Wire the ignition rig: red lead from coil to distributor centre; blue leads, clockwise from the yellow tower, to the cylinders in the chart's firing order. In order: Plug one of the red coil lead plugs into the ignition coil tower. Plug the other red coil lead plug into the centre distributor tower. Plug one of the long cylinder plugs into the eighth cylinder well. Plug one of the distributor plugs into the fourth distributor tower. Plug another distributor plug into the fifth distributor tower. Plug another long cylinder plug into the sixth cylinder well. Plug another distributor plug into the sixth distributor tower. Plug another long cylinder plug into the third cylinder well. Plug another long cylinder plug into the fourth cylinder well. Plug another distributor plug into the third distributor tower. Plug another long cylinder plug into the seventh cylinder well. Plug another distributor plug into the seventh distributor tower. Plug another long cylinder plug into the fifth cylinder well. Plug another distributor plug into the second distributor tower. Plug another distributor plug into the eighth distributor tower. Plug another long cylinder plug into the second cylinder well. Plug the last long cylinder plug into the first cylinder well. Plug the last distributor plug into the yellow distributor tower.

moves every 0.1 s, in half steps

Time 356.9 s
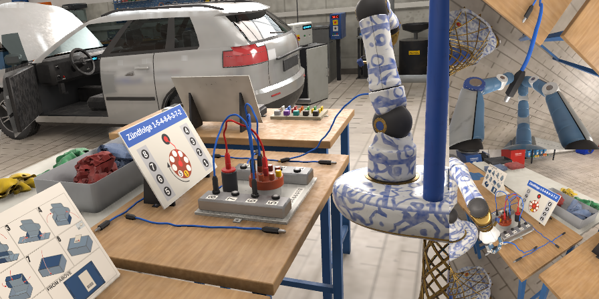C517 R633599704484598515532491594009t500472644i506500646m496500646e606518624

R384538464510470545500
R381536473507466548500
R381534481505464550500e482510539
R379532487503464554500
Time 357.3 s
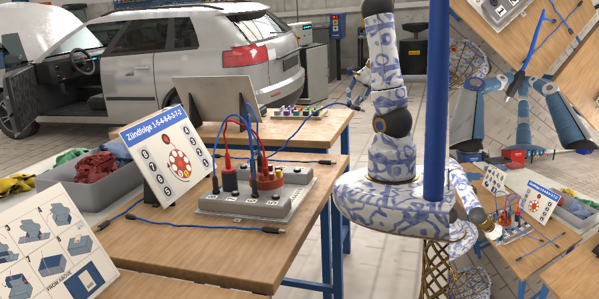C517 R606606697449585512511492599009t500472644i506500646m496500646e607517623

R376532491499462556500
R378534493495462556500
R378534495491462556500
R376534495489462553500
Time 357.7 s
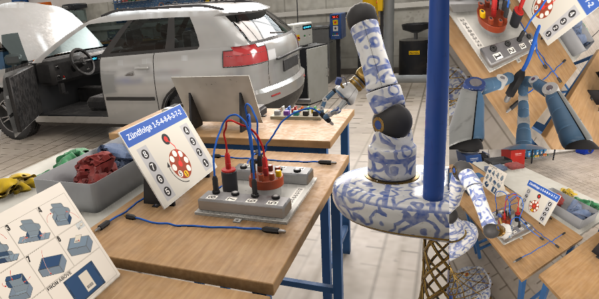C517 R579613695420559491485495599009t500472644i506500646m496500646e601526642

R374534495485462551500
R374532495481464549500
R372534495480464545500
R372534495480466539500e478596575
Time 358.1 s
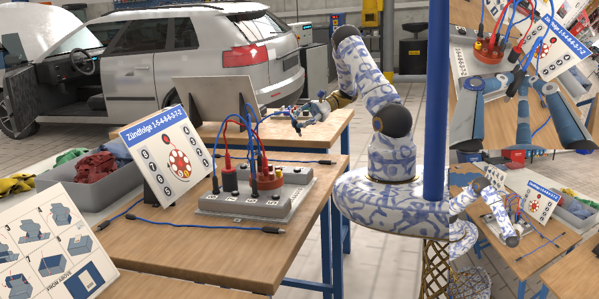C517 R551618693412526461459498591009t500472644i505500646m496500646e593544662

R370532493480468535500e498594568
R372526495482472527500e489594555
R372524497487476519500
R372528495491480510500
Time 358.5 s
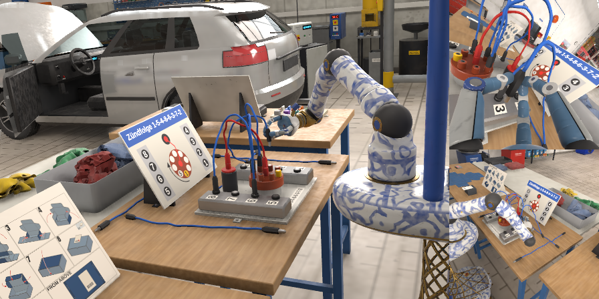C517 R524624691421504439439498580009t500473644i505500646m496500647e588564674

R380534495496484504500
R408544495500490502500
R436552495500496500500
R464544496
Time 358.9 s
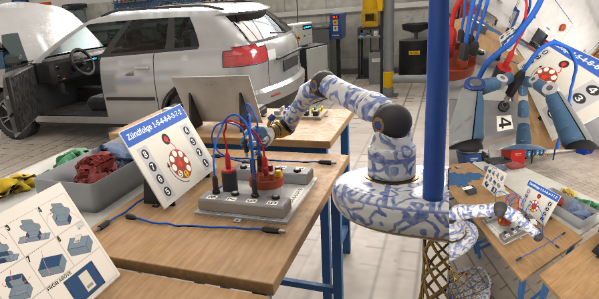C517 R504633690427502432432499573009t500473644i505500646m496500647e578581675

R480530497
R492516500
hold
hold
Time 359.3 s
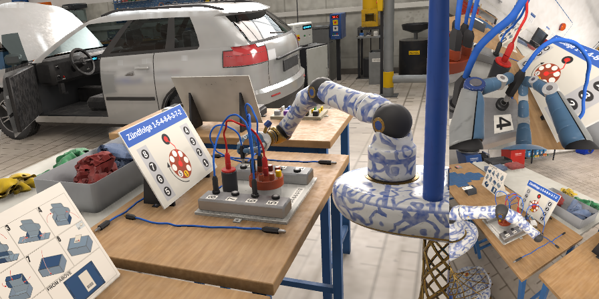C517 R501637690427502432432499573009t500473644i505500646m496500647e576585675

hold
hold
hold
R500502500496500502500
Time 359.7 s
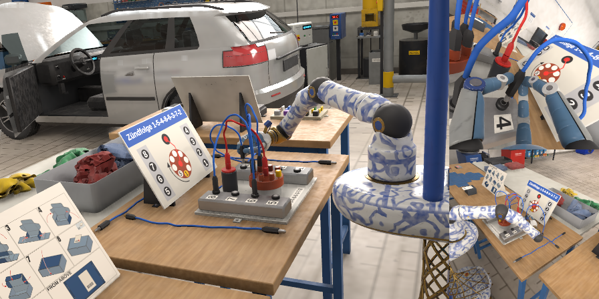C517 R501637690426502432432499574009t500473644i505500646m496500647e576585675

R502506500492500506500
R502510502492500506500
R500512500
R498510500498500502500
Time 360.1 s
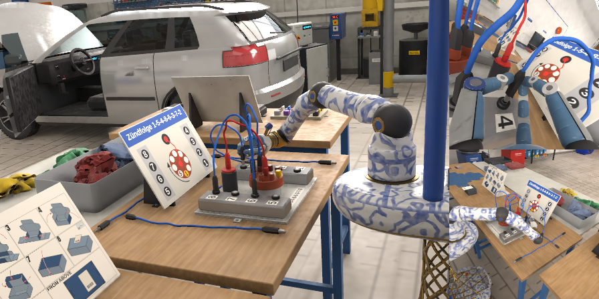C517 R501638690426497432432500574009t500473644i505500646m496500647e577590676

R500510500
R500510500
R500508500
R500508500
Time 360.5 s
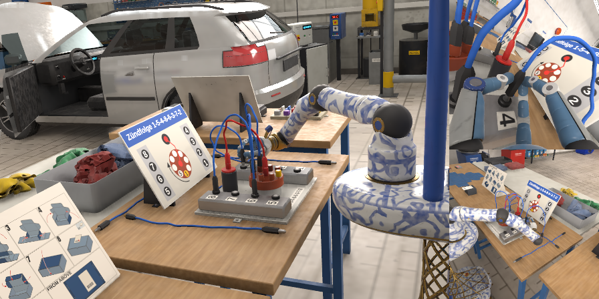C517 R501641690426496432432500574009t500473644i505500646m496500647e577592676

R500508500
hold
hold
hold
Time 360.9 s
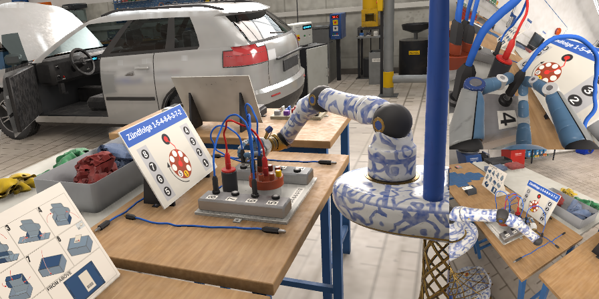C517 R501641690426496433432501574009t500473644i505500646m496500647e577593677

R500500500t500516494i476488481m524488481
R500498500502500498500t500505499i492496496m508496496
R500498498506500494500t500499500i501500500m499500500
R500498496513500489500t500499500i501500500m499500500
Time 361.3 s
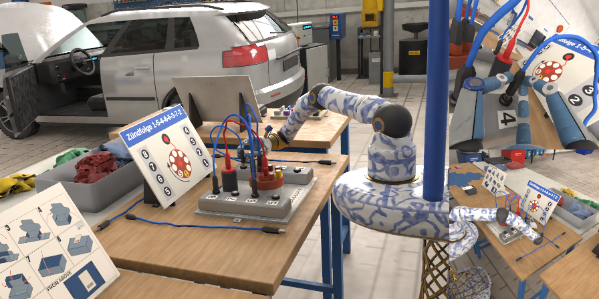C517 R501641690426500432432500574012t500471645i507501648m494502648e577591676

R502494496521500479500t500498499i501500499m499500499
R504492494530498470500t500498500i501501499m498500499
R504492492534498464500t500495500i505503499m495503499
R502492494536500464500t500494501i510508499m490506499
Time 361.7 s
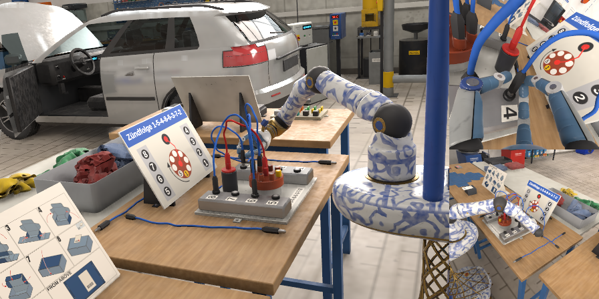C517 R502641689429526435432500574017t500468644i509503647m493503647e574575672

R502492496530500470500t500496502i516511499m484510499
R500494498521500477500t500499502i517512499m483510499e476454465
R500496500513498487500t500502501i509506500m491506500
Rt500503501i501501501m498502501
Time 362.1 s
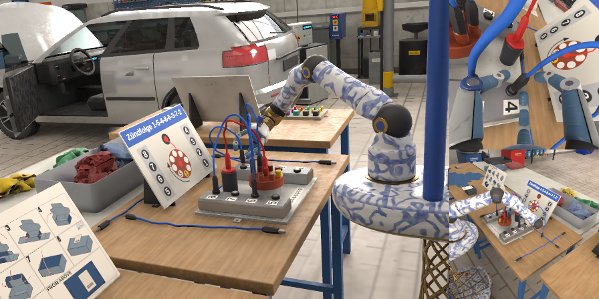C517 R502640689436549441432499573044t500465646i525514646m477513646e570564664

Rt500504500i497498501
Rt500504500
Rt500504500
Rt500504500
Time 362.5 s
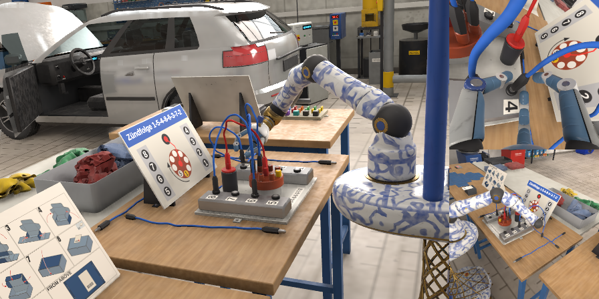C517 R503640689436549441432499573038t500470647i522512646m478513647e570564664

Rt500505500
Rt500501500m501499500
R498500496t500505500i496498500m505497500
R494500494t500505500
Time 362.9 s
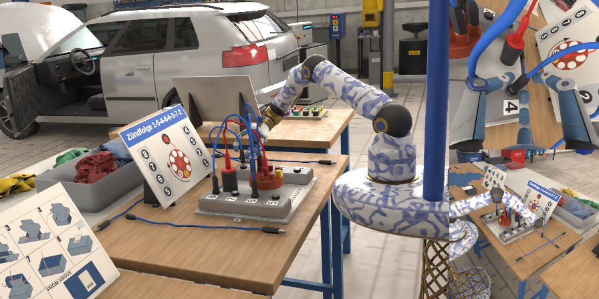C517 R502640688436549441432499573032t500474647i520512646m480511647e569564664

Ri496498500m505497500
R498498498t500505500i496498500m505497500
Rt500505500i496498500m505497500
Rt500505500i496498500m505497500
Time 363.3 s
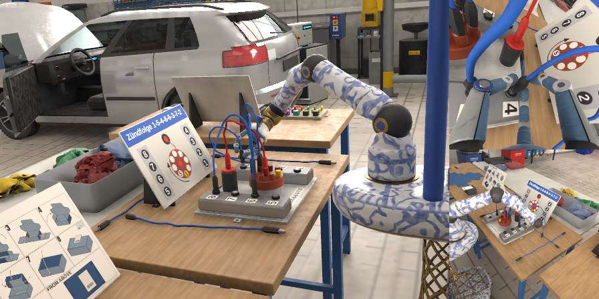C517 R502640688436549441432499573021t500480647i516509647m485509647e569563664

Rt500500499i496497500m500500499
Rt500499499i496497500
Rt500509496i492495495m511493494
Rt500519491i481489487m523486486
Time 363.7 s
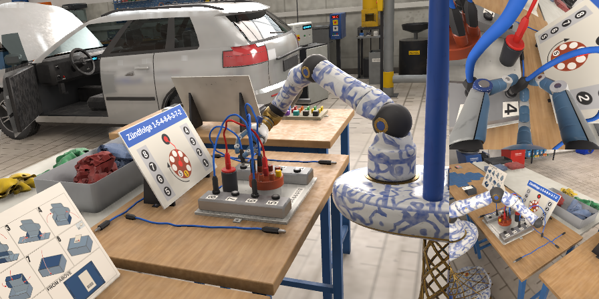C517 R502640688436549441432499573016t500481646i511507646m488509646e569563664

Rt500527486i473484478m532481477
Rt500527485m527480478
Ri479485483m520480482
Rt500527484i480485483m518479483
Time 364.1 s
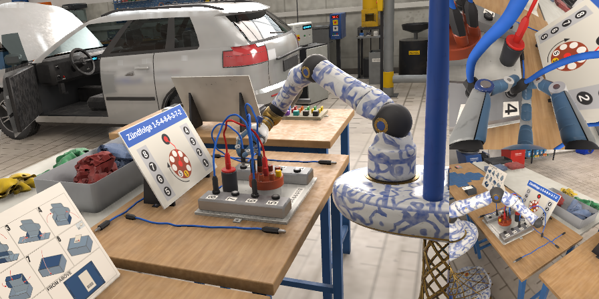C517 R502640688436549441432499573008t500483646i507506643m496508643e569563664

hold
Rm517478483
hold
Ri481484484m516477483
hold
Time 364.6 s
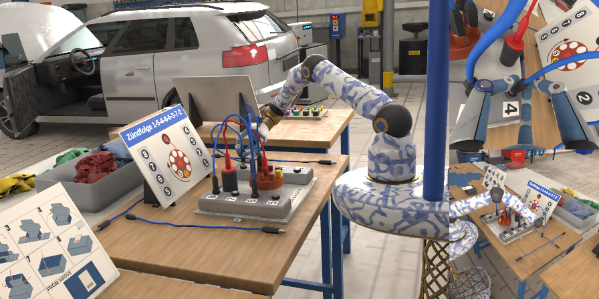C517 R502640688436549441432499573008t500482646i507506643m495508643e569563664

R498500498502500496500
R498500496506500494500i482485484m516476483
R498502496506500494500
R500508498i483485485m515475483
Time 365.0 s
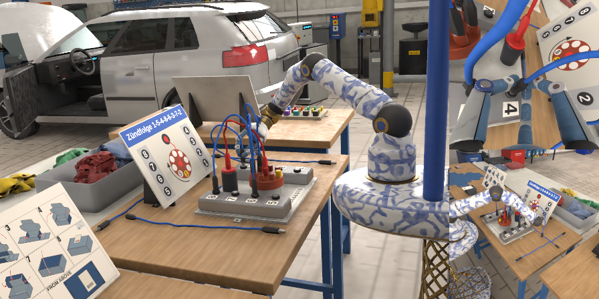C517 R501640687437553443432499573008t500482646i507505643m495508643e568562662

R500512500
R500514500m513475484
R500514500
R500512500t500528483i484486486m512474484
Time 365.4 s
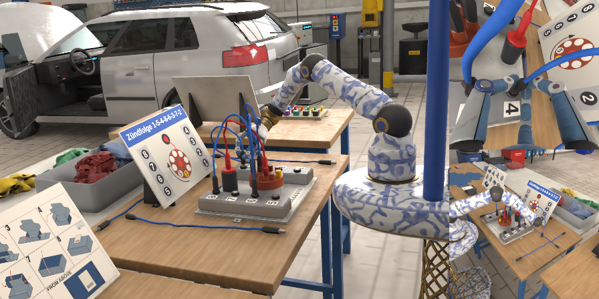C517 R501642687438553443432499573008t500482646i507505643m495508643e568563663

R500514500
R500518500
R500520500i484486487m510474485
R500522502t500526485i477487481m522482480
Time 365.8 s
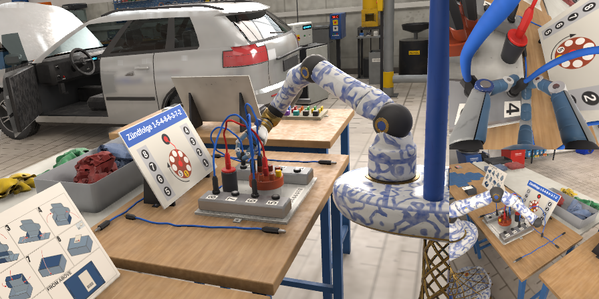C517 R501643687438553442432499573007t500482646i507504643m496507643e568564663

R500522500
R502520500
R502520502
hold
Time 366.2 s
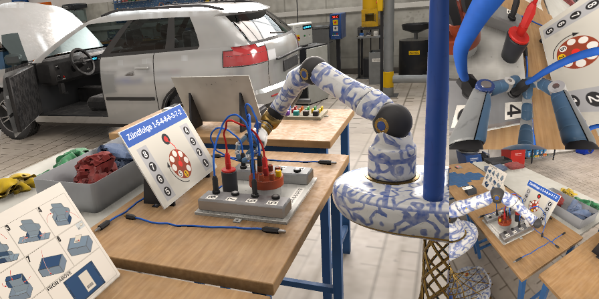C517 R501645687438553442432499573006t500484645i508503643m499508642e567565664

R504512504m518482482
hold
Rt500521489i479490485m517486485
R504510504t500509496i491495495m507493495
R504506504t500499500i500500501m500500501
R504504504t500499500i501500500m499500500
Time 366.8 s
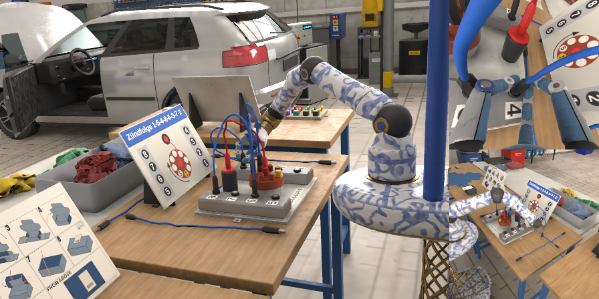C517 R501646687438553442432499573009t500482646i510503644m499509643e568565663

R504500504t500499499i501501499m498500499
R508488506t500499499m498500499
R511478511t500497499i503503499m495501500
R521460519504504498500t500489500i512508501m482506502
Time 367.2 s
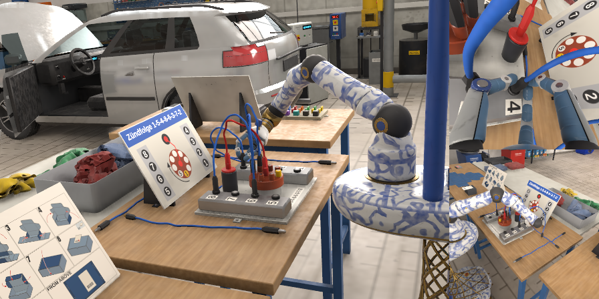C517 R503643688438554443432499573017t500478646i513507644m495510643e568564663

R527440525510510493500t500487500i515509501m477506503
R527416525519518483500i514508502m483504503
R521400523526524471500t500498501i506504502m491501502
R513394523530530462500t500503501
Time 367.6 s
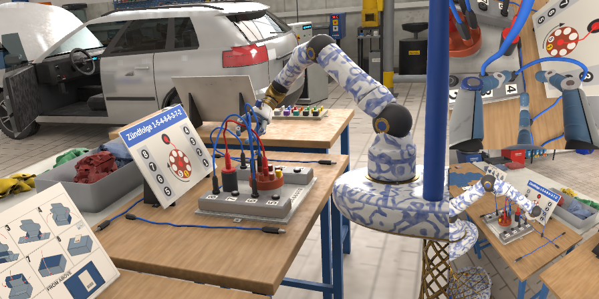C517 R508625695440571462444497583045t500468646i526515646m476515646e572546654

R505396526532536456500i499500501
R503412552531542452500
R505436584529546447500t500501500
R506480606525550445500e434552502
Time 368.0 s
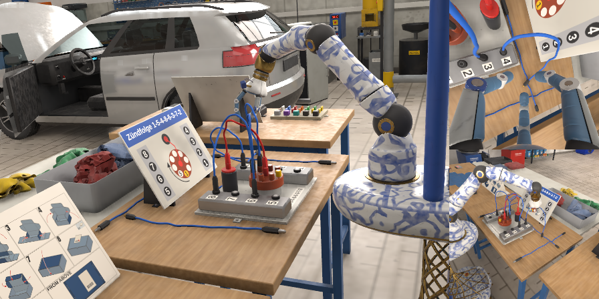C517 R510609707460591492467494594043t500471647i526515647m475515646e569537639

R506524612519554449500e426592536
R505574590510554464500
R505614560505552482500
R504632536504546494500
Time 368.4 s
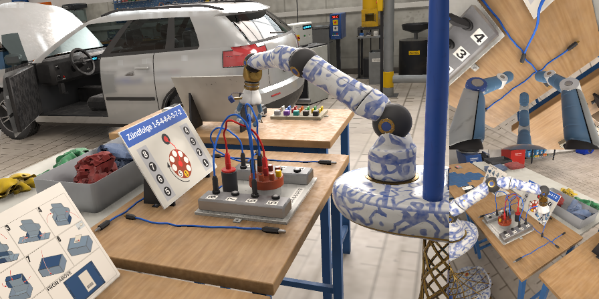C517 R513626727487599510508491599042t500471647i525515647m475515646e557555647

R501638522504540500500
R499630514502528500500
R497614510502516500500
R496586508502508500500
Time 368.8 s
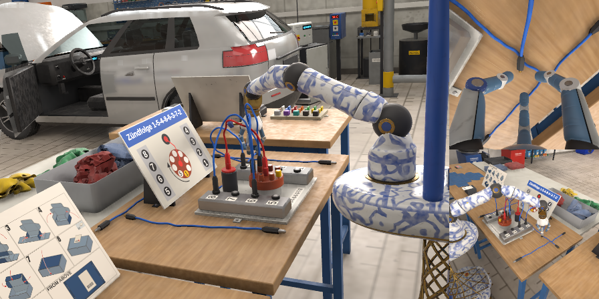C517 R513652730490599513526490596042t500471647i525515647m475515646e552567650

R496558504
R498530500
hold
R500502500
hold
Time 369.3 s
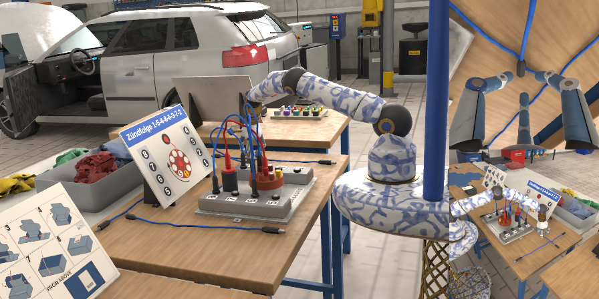C517 R512657731489598514526490596042t500471647i525515647m475515646e551571651

R500500500
R500490498
R498478498500502500500
R494476494498518496500
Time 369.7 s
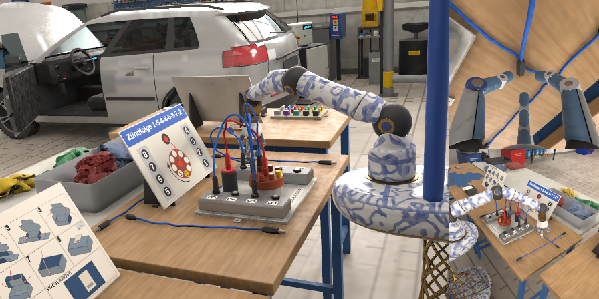C517 R512656731489598514527490596042t500471647i525515647m475515646e551570651

R487480487496538492500
R483490483493552490500
R485498485493558488500
R489510487493552490500
